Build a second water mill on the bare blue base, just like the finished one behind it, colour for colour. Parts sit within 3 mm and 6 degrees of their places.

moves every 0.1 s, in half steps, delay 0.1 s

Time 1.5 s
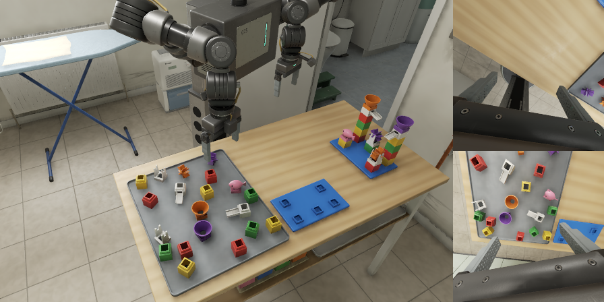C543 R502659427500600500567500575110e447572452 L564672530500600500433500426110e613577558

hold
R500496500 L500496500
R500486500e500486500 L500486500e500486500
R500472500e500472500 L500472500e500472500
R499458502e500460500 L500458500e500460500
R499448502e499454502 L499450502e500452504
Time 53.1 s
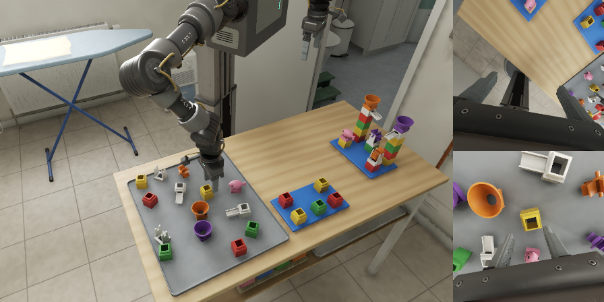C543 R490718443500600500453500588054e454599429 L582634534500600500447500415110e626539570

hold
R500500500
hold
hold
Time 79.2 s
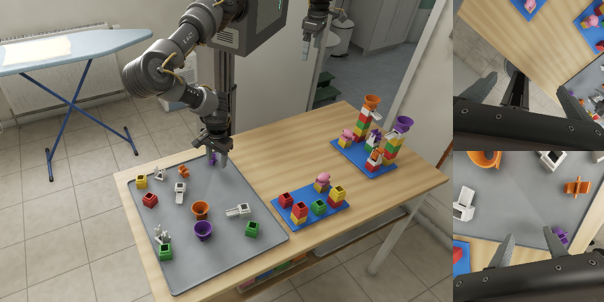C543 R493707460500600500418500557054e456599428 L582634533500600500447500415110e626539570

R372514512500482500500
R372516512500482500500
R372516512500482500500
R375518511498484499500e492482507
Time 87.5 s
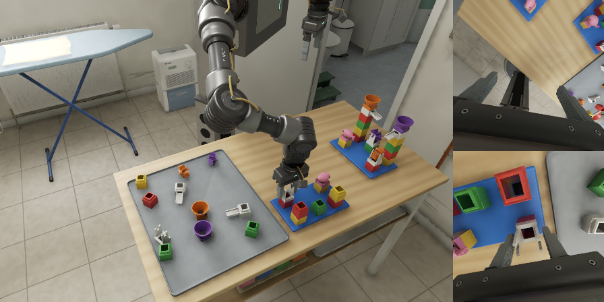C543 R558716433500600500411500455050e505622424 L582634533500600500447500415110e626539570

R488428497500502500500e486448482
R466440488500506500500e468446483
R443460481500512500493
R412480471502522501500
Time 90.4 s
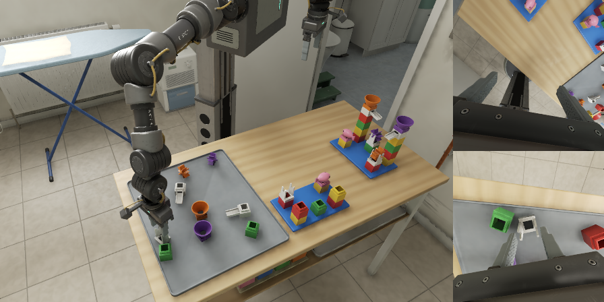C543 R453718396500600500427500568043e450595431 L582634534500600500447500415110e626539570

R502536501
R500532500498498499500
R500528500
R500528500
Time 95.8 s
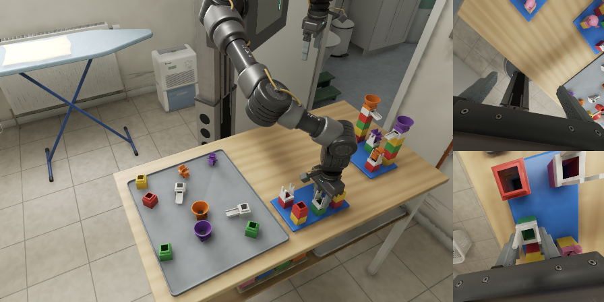C543 R587718425500600500455500589037e533621431 L582634533500600500447500415110e626539570

hold
hold
hold
R499504502
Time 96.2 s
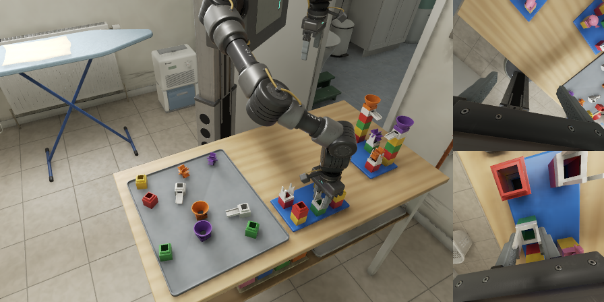C543 R587719425500600500454500589037e534621432 L582634534500600500447500415110e626539570

R499500502502502501513
hold
R500500500500500500500
hold
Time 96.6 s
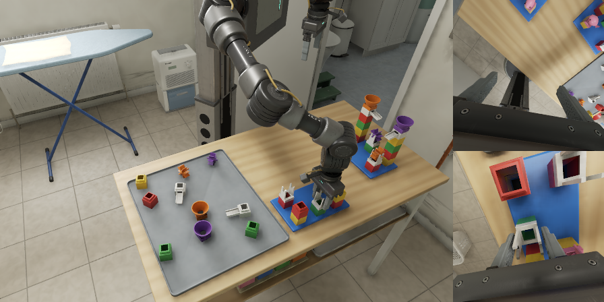C543 R587719425500600500455500589050e534621432 L582635533500600500447500415110e626539570

R498494499
R498478499
R500460500
R496438498
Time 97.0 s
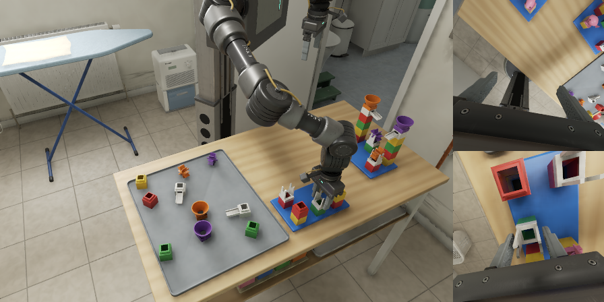C543 R586717425500600500455500589050e533620431 L582634534500600500447500415110e626539570

R488428497
R469438490500502500500
R446460483500504500503
R416480472
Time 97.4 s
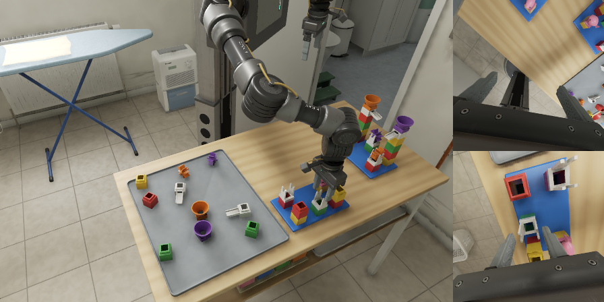C543 R584705424500600500455500589050e528614427 L583634534500600500447500415110e626539570

R393490464502504501500
R380498460502506501500e385480476
R375500460502508501500e384478482
R377500460500508500500e385476489
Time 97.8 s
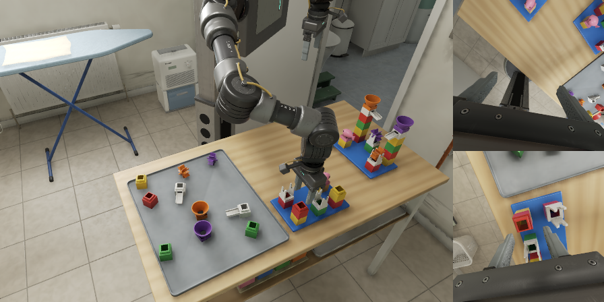C543 R565702418500600500458500591053e509610421 L583634533500600500447500415110e626539570

R377502460500510500500
R377506460500510500500
R376508458500510500500
R376510458500510500500
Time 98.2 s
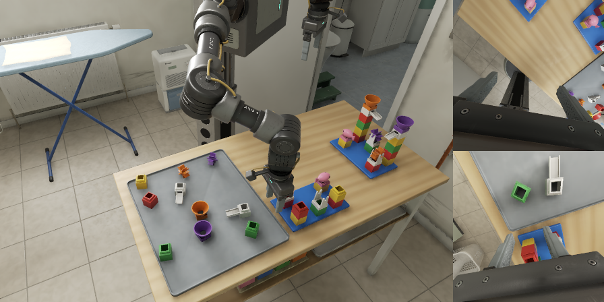C543 R541703410500600500464500593053e488606420 L583634534500600500447500415110e626539570

R378512459500510500500
R378514459500510500500
R378516459500510500500
R378518459500510500500
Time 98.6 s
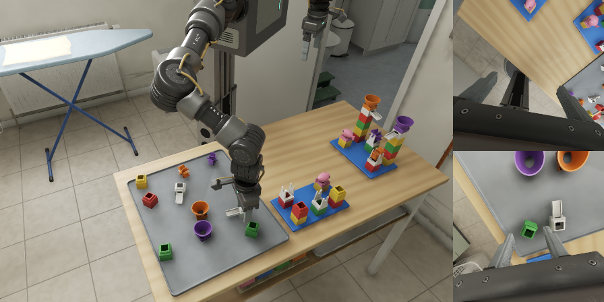C543 R519705403500600500469500595053e470602423 L582634533500600500447500415110e626539570

R379520461500510500500
R377524460500508500500
R380526460500508500500
R378526459500508500500
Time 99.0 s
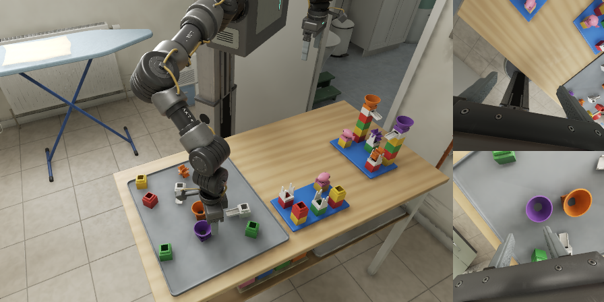C543 R492709394500600500476500597053e460599427 L582634533500600500447500415110e626539570

R383528461500508500500
R389528464497506501500
R405530467497504501500
R427528476
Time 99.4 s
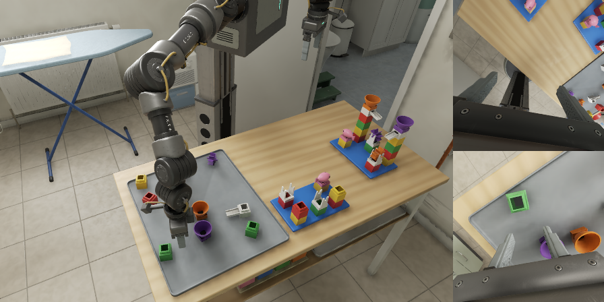C543 R469715386500600501481499598053e457600428 L582634533500600500447500415110e626539570

R454524485500502500500
R477514493
hold
hold
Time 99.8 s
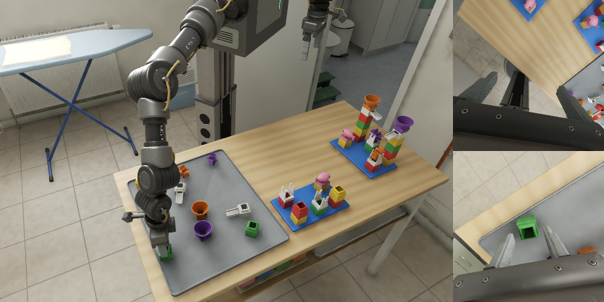C543 R458720382500600500483500598053e459605428 L582634533500600500447500415110e626539570

hold
hold
R503514499
R504530500
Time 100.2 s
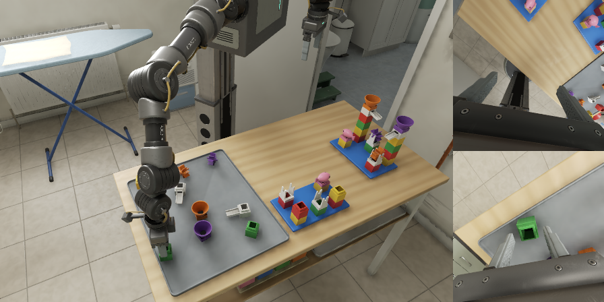C543 R458720382500600500483500599053e459605428 L582634534500600500447500415110e626539570

R504538500
R502534501
R500530500
R499526502
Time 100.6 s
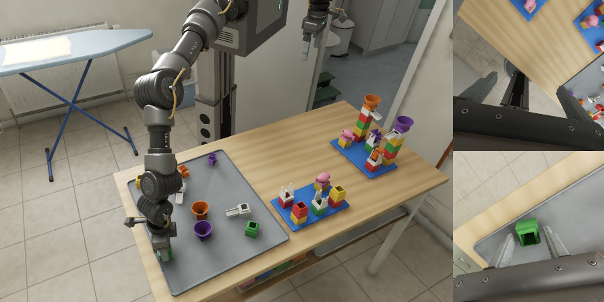C543 R459726382500600500483500599053e462611428 L582634533500600500447500415110e626539570

R499516502
R500506500
hold
R502500501500500500475
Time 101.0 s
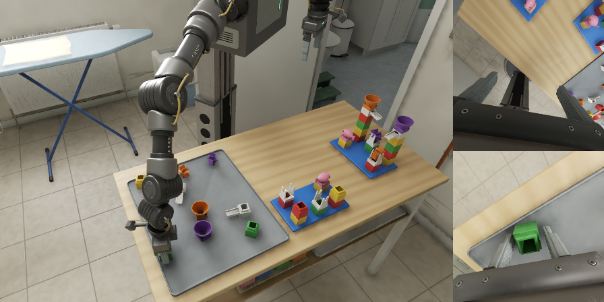C543 R458730382500600500483500599053e464615428 L582634533500600500447500415110e626539570

R500500500
hold
hold
hold
